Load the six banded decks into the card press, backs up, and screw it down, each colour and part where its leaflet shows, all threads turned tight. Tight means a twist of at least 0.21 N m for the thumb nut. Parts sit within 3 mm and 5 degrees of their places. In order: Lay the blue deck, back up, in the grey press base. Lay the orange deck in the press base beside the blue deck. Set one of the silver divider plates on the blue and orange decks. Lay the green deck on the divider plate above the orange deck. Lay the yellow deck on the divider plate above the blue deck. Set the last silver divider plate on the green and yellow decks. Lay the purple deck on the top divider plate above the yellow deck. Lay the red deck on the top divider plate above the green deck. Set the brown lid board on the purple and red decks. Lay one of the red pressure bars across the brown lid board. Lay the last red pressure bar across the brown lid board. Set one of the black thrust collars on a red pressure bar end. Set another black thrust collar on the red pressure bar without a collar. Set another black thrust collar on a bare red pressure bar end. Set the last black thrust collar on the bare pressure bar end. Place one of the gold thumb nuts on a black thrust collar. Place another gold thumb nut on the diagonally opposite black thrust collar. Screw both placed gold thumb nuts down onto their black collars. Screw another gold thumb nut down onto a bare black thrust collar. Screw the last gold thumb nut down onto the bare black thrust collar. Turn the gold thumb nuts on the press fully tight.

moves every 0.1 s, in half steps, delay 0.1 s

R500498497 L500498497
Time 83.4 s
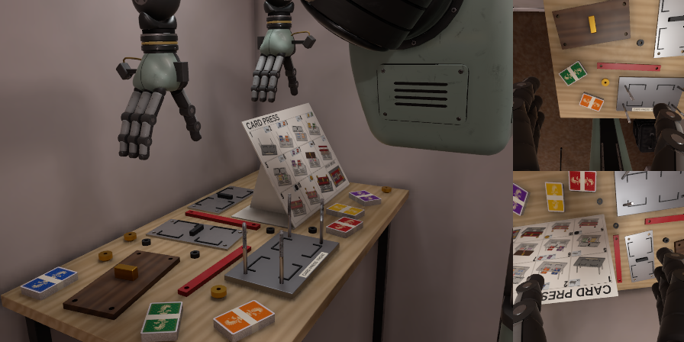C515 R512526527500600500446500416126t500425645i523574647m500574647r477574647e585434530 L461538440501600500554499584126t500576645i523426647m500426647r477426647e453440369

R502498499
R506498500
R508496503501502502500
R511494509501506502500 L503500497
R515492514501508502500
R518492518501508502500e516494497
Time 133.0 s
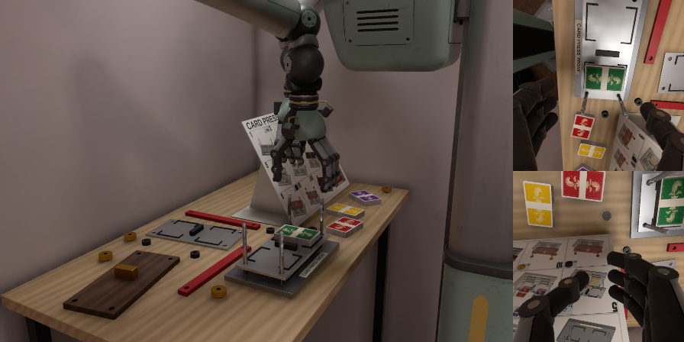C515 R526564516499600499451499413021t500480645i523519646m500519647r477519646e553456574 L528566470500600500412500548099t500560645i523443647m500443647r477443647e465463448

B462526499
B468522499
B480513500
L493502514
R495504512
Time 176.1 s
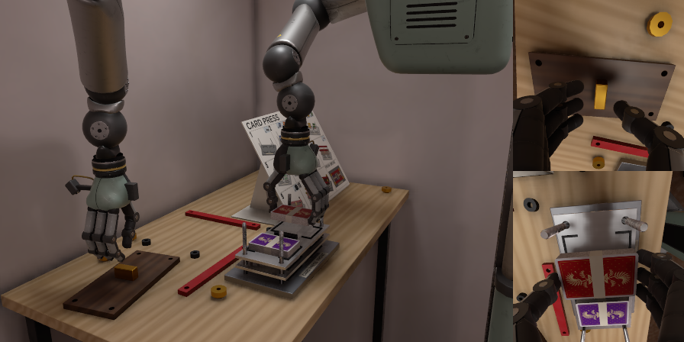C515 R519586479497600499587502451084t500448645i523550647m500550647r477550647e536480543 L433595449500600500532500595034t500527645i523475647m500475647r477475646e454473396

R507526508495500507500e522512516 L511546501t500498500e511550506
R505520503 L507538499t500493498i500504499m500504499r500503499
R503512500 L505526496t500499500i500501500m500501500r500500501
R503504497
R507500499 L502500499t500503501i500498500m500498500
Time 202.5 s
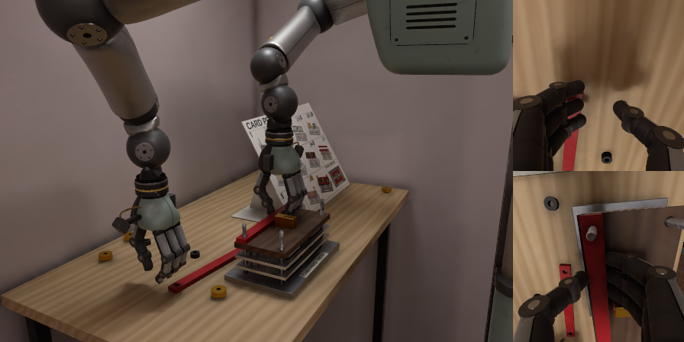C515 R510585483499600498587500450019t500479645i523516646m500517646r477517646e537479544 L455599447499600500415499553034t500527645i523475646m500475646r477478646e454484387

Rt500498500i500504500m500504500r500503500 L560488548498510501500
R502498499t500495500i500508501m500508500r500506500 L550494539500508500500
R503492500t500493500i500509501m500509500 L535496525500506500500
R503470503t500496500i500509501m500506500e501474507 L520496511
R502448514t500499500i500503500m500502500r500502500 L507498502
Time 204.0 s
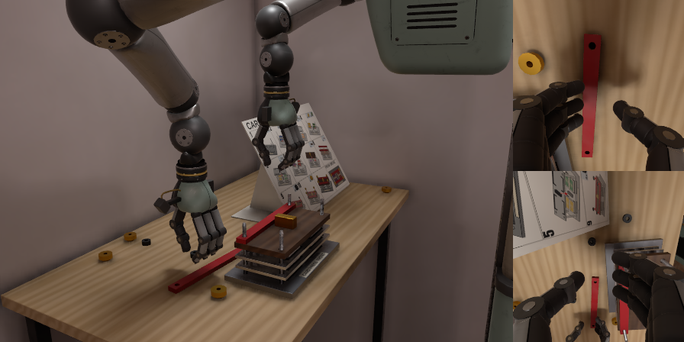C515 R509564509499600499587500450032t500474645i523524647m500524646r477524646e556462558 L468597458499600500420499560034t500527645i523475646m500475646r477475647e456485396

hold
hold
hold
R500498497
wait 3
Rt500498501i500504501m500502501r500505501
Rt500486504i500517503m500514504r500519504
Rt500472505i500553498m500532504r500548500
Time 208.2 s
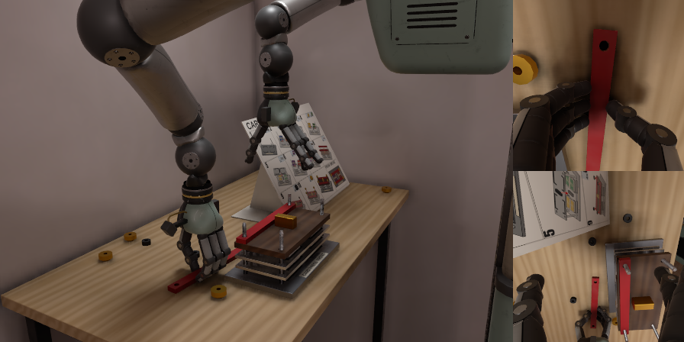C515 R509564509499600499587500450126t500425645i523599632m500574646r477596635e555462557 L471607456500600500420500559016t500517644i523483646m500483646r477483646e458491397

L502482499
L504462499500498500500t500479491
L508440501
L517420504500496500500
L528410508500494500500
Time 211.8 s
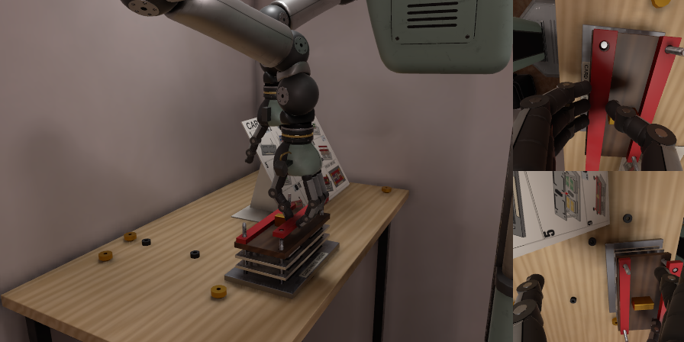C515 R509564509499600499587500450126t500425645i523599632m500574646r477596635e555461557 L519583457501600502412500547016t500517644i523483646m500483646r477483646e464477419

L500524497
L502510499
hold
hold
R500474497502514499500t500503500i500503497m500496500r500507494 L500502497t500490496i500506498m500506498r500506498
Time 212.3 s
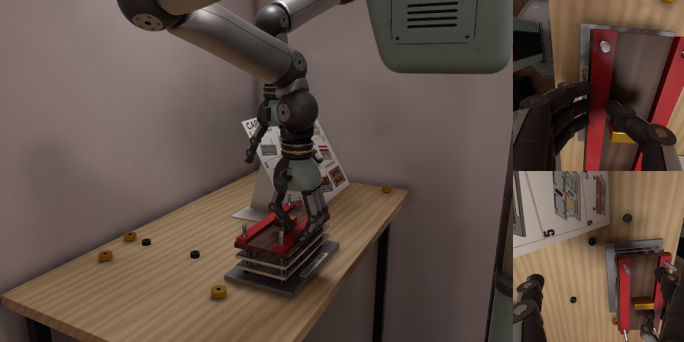C515 R509564509499600499587500450126t500425645i523599632m500574646r477596635e555461557 L519586457501600502412500547016t500517644i523483646m500483646r477483646e464480419

R499446498503530500500t500507500m500492500e496460495 L502504499t500499500i500501500m500501500r500501500
R499426498503542500500t500509499m500490500e498436494 Lt500501500i500499500m500499500r500499500
R500416497502548499500t500510499m500489500e503420492 L500502497
R499410498502552499500t500509499m500489500e508412488 L500502497t500501500i500499500m500499500r500499500
R499406498503554500500t500508500m500489500e510416484 Lt500502500i500499500m500499500r500499500
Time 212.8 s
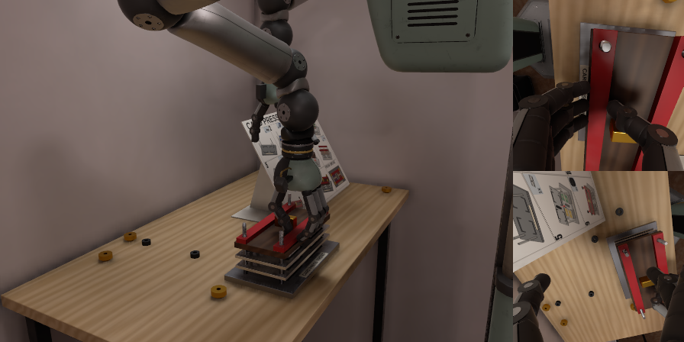C515 R509544509500600501561501421105t500436645i523599633m500560647r477601631e556443556 L519586457501600502412500547019t500519644i523481646m500481646r477481646e464480419

R497404500503554500500t500507500m500489500e514414480 L500500497t500506500i500495500m500495500r500495500
R499406498502554499500t500507500m500489500e516424478 L500494497t500508501i500494500m500494500r500494500
R497406497502554499500t500507500m500488500e519426476 L499470496t500509501i500496500m500496500r500496500
R497410497503554500500t500508500m500488500e519432473 L496446495t500505501
R496420498503554500500t500508500m500488500e516436470 L482428489t500501500
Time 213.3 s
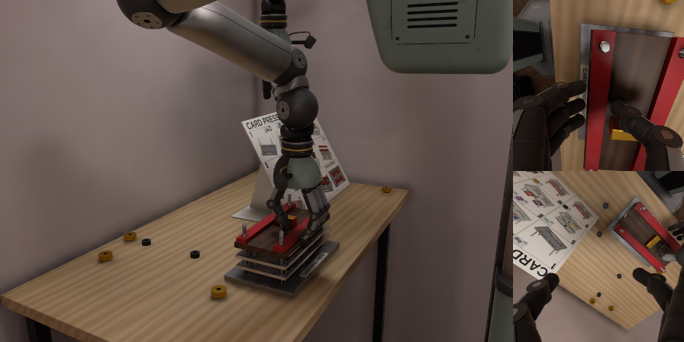C515 R508521510500600503518503402082t500445645i523599633m500545647r477601631e563421550 L519582457501600502412500547031t500526645i523476646m500476646r477476646e463475418

R494444500503554500500t500509500m500489500e509456477 L463422482498500501500
R490492501503554500500t500509500m500495500e488492489 L441434474t500499500
R489542499503554500500t500509500m500495500e469522500 L426454469498500501500
R492576499504554502500t500509500 L415472465
R494588500503554503500t500509500 L417484465497500500500
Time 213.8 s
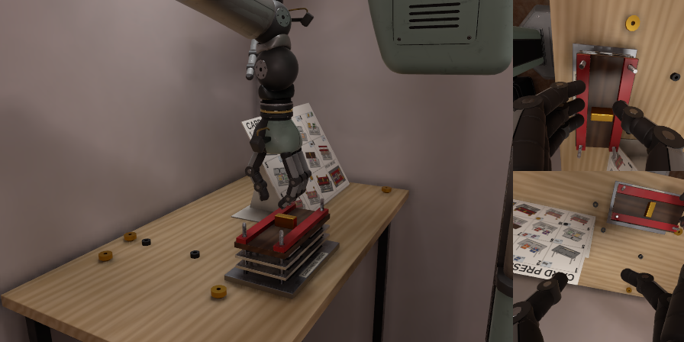C515 R506518510502600505466505406059t500456645i523599633m500533647r477601630e559420548 L504565451500600501412499547032t500526645i523476646m500476646r477476646e455462402

R499592498503554503500t500510500 L433492471
R503592497504554505500t500505499i500503497m500490498r500500499 L455496481
R503592497504554505500t500501500i500504496m500499500r500501499 L478498490
R502590499504554505500t500502500m500501500r500502498
R500592500504554505500t500502500i500502498r500503498 L502500499
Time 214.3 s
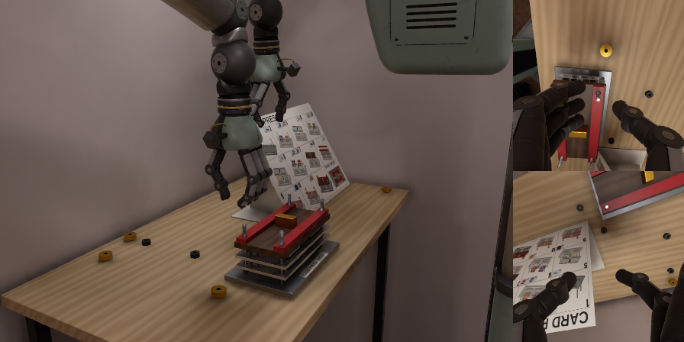C515 R505547510503600507420506440046t500464645i523598633m500529646r477600632e548437550 L490564445500600500412500547031t500526645i523476646m500476646r477476646e452460392

R500592500504554505500r500504496
R500592497502554506500r500503497
R500592497502554506500i500505495e478568495
R500592497504554505500e479572494
R500588497504554505500e489588496 Le500500500
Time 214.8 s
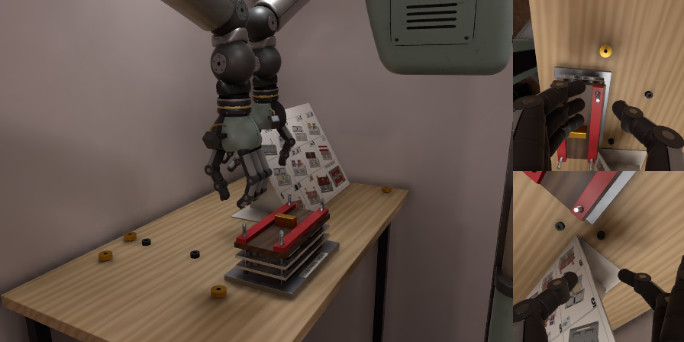C515 R505573511504600509401505488047t500466645i523597634m500531646r477603629e541457549 L490564446500600500412500547031t500526645i523476646m500476646r477476646e452460392

R499584498502550506500e496586495
R500582500502546506500
R500566500504538505500
R500546497503528503500
R502522496500516503500e506530498
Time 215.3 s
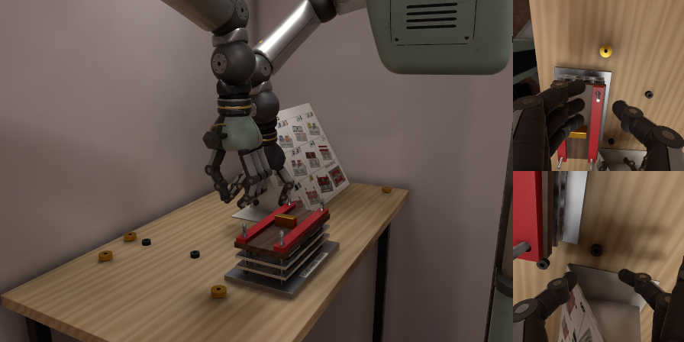C515 R504592511504599510403501526047t500466645i523598634m500531646r477603629e540475546 L490564446500600500412500547031t500526645i523476646m500476646r477476646e452460392

R502506499
R503500500501500502500
hold
hold
hold
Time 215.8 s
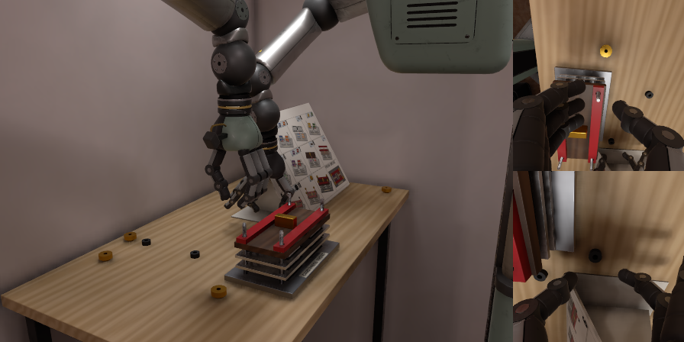C515 R504594511504599510405500531047t500466645i523598634m500531646r477603629e541477547 L490564446500600500412500547031t500526645i523476646m500476646r477476646e452460392

hold
Lt500503501i500496501m500497501r500496501
Lt500515505i500483503m500485504r500481504
Lt500529505i500452500m500468504r500453500
Lt500541501i500438491m500460500r500439491
Lt500538497i500444484m500463496r500445484
Lt500526496i500463482r500463482
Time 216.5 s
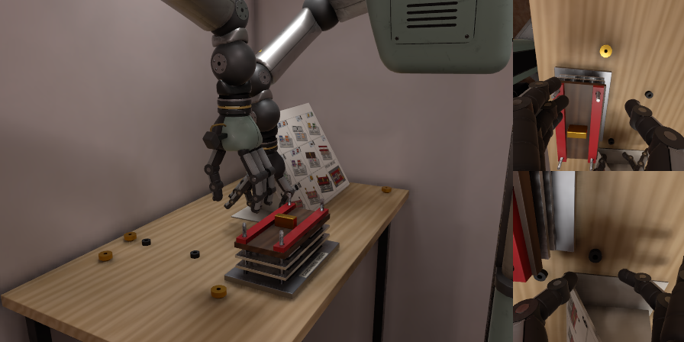C515 R504594511504599510405500530047t500466645i523598634m500531646r477603629e541477547 L490564446500600500412500547094t500555650i523426646m500443650r477426646e452460392

Lt500515496
Li500490492r500491492
Lt500504498r500496496
R502508499t500504500m500497500 Lr500496496
R506526498t500505500m500495500 Lr500498498
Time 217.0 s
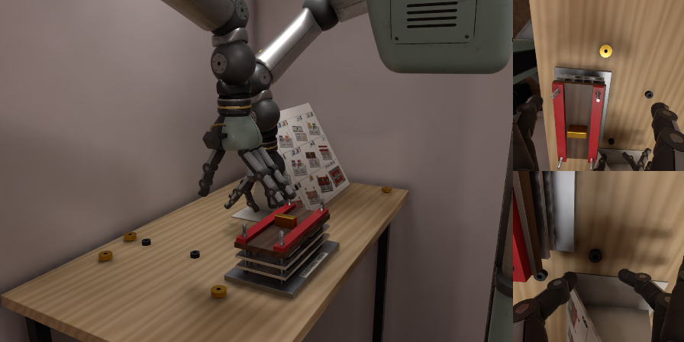C515 R504594511503599510405500531047t500466645i523598634m500531646r477603629e541478547 L490564446500600500412500547126t500574646i523398630m500426647r477402633e452460392

R509542498t500505500
R504548499498500501500t500505500m500495500
R504542499t500503499r500499501e509538495 Lr500495495
R502528499t500510497i500503498m500486496r500496504e510534497
R502514499t500503500i500505496m500499500r500500501e505520496
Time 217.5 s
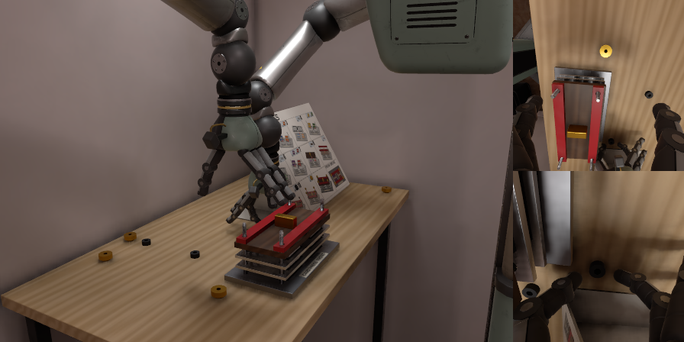C515 R505606511504599509405501530031t500473644i523598633m500523646r477602629e542487545 L490564446500600500412500547126t500575645i523398629m500426647r477402634e452460392

Rt500507499i500503497m500492498r500498502
Rt500498501i500503497m500506502r500501499
Rt500497501i500502498
Ri500503498
Rt500501501i500503497m500498501 L497498503t500497500m500504500
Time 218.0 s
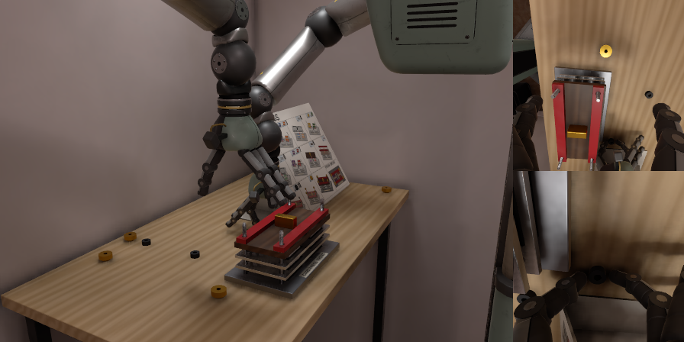C515 R505606511503599509405500530028t500476644i523600632m500522646r477601631e542487545 L490564446500600500412500547126t500575645i523398629m500426647r477402633e452460392

R503502497t500503501 L491498511t500493500m500507500
Ri500502498m500496501 L489498518t500490500m500510500
Rt500505500m500495500 L487500519t500489500m500510500
Rt500505500m500495500 L486500520t500491500m500511500
Rt500506500m500495500 L483502523500502500500t500492500m500511500
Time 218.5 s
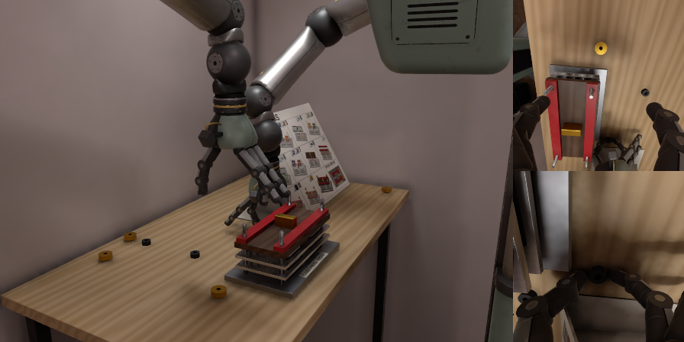C515 R505606510503600509405500530022t500478645i523603629m500518647r477601631e542487545 L487564450500600500412500547106t500563646i523398629m500440647r477402633e452460394

Rm500495500 L480502525t500494500m500511500
Rt500506500m500495500 L479504528500502500500t500494499m500511500e504498517
R500502500t500503499m500497499 L476506531t500494499m500512500e507494523
R500500500t500506498i500497503m500493497r500499500 L475506529t500493499m500512500e504502517
R502486499501498502500t500506497i500494505m500491496r500496503 L478508530501502502500t500492500m500512500e504506517
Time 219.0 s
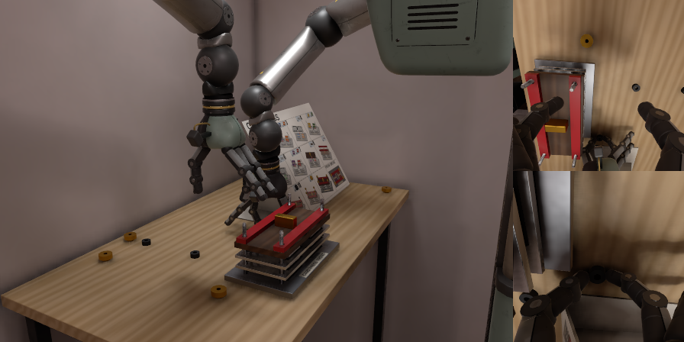C515 R505606510504600509405501530017t500480646i523603629m500516647r477601631e542487545 L481566457500600500413500549083t500555645i523398629m500455647r477402633e454459399

R503462497501496502500t500507497m500490496r500494505 L480514525t500491500m500511500
R503440497500488500500i500494505r500495504 L480514525500502500500t500491500m500505500
R508428493500476500500i500494505r500497502 L481516524500502500500t500491500m500505500
R509422489500470500500i500493505r500497502 L482518526t500491500
R510420487502468499500e500448513 L481520524501502502500t500491500m500503500
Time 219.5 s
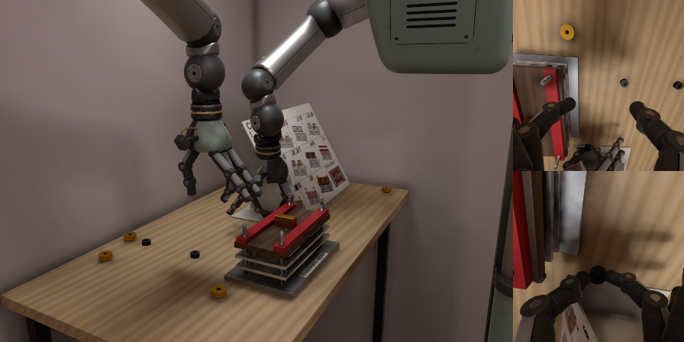C515 R506593510501600510402500517015t500481645i523595636m500515646r477592638e544477549 L475570465500600500414500550060t500544645i523398629m500466647r477402633e455462404

R511424485502468499500t500506498r500497502e497446508 L483522523t500490500
R516424478502468499500i500495503r500497502 L483526520t500498500i500501501m500506499r500496497
R524434469502470499500i500494503 L484526519500502500500t500499500i500499500m500501500r500495496
R532446457500468500500 L484526522t500498500
R533464453499472498500i500495502r500499501 L484528519t500496500
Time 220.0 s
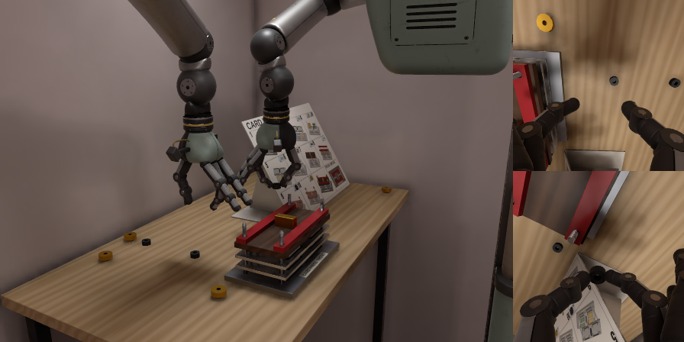C515 R511573504498599510401500487015t500481645i523586641m500515646r477589640e544466551 L469577472500600500414500552049t500537645i523397629m500470646r477399631e458467410

R530480458500478497500i500495502 L489530515
R519492470502486499500 L488530513501502502500m500499500
R508498485r500502499 L488530513
L489530512500502500500
L494526511
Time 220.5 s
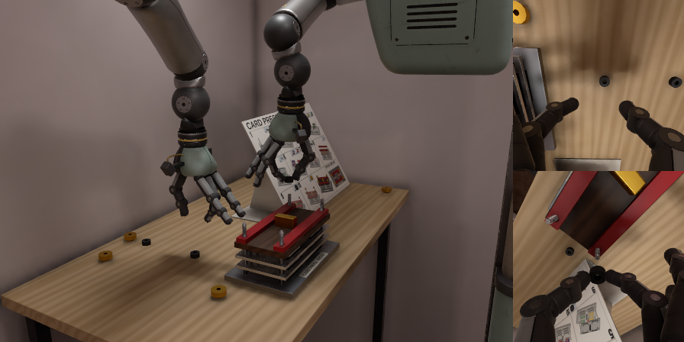C515 R516569496497599510404500473015t500481645i523580644m500515646r477589640e541465549 L465586476500600500415500553047t500534645i523398630m500469647r477398630e461473415

L497522508
L495518507
L495516504
L496516501
L497512503503502500500
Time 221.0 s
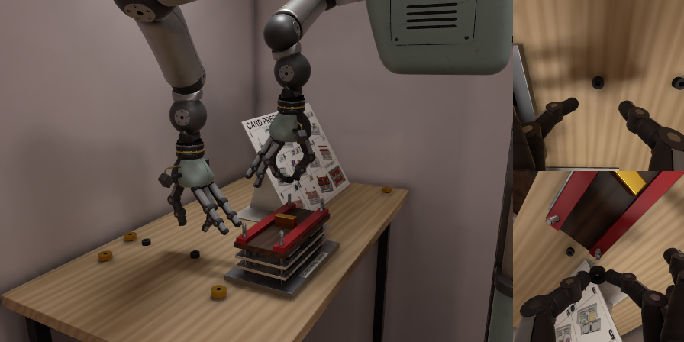C515 R516569496497599510404500473015t500481645i523580644m500515646r477589640e541465549 L464592479500600499415500553047t500533645i523398630m500469647r477398630e463477418

hold
R502498499 L502500499500500500500
hold
hold
R502516493 L503520495t500496500i500499499m500504500
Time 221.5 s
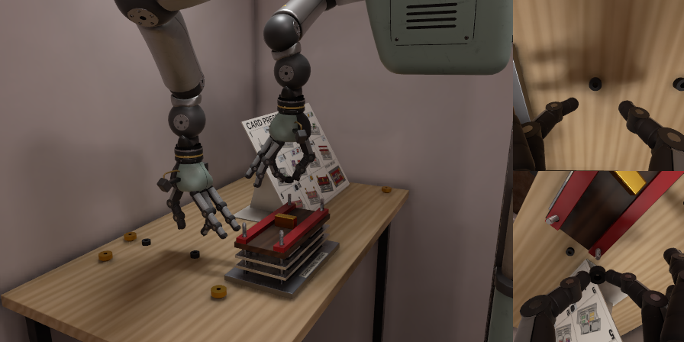C515 R516569496497599510404500473015t500481645i523580644m500515646r477589640e541465549 L463594479500600500416500554047t500533645i523399630m500469647r477398630e464478418

R502530490e489516491 L503542492t500494500m500505500
R501530492501500502500 L502552490m500505500
R500522497 L502550493t500494500m500505500
R503516497 L503540495t500496499i500499499m500506499r500500499
R502510499 L503524497t500498500i500498498m500501500r500499499
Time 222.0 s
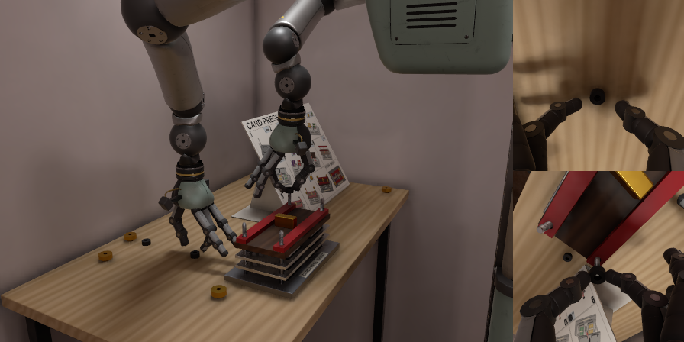C515 R516576495497599511404500473015t500481645i523580644m500515646r477589640e539469547 L464606478500600500416500554035t500527645i523399631m500474647r477398630e467486420

L500510497t500499500m500501500r500498498
Li500497497
L502502496
hold
R500502497
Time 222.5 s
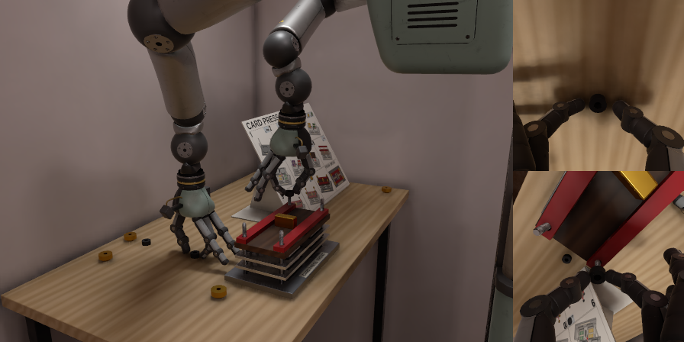C515 R516577495497599511404500473015t500481645i523580644m500515646r477589640e539470547 L464607478500600500416499554032t500526645i523400631m500477646r477399631e468487420

R500514497
R502528499 Lm500499501
R502526499
R502516499
R500506497
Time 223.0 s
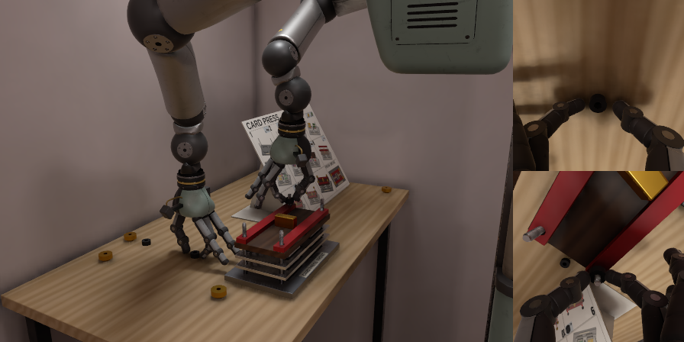C515 R516583495497599511404500473015t500481645i523580644m500515646r477589640e539474547 L464607478500600500416500554032t500526645i523400631m500476646r477399631e467487420

Lt500499500
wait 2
R502500499t500503499m500495498r500501500 Lt500496500i500498498m500503500r500498498
R502502499t500499500m500499500 L502502496t500495500m500505500
Rm500501500 Lt500495500
R500500497 L500502494t500495500m500505500
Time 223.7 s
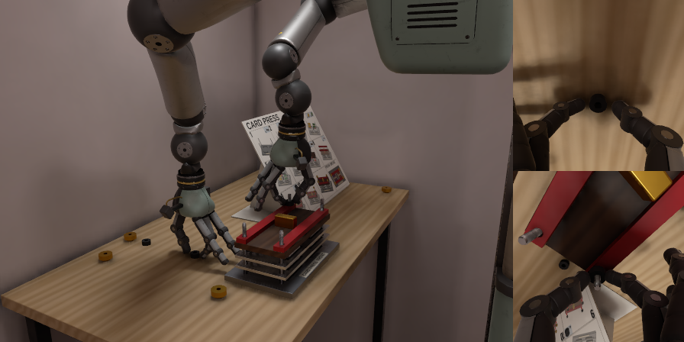C515 R516583495497599511404500473017t500480645i523580644m500515646r477589640e540474547 L464607478500600500416500554026t500523645i523400632m500479646r477400631e468487420

R500498497t500499500m500502500r500498501 Lt500495500m500505500
R502492499 Lt500495500m500505500
R502476499t500495500i500501499m500506501r500499501 Lt500495500m500505500
R502458499t500495500i500511494m500507501r500507495 Lt500494500m500505500
R502442499t500496500i500516491m500506500r500512492 L503498495t500498499m500501499
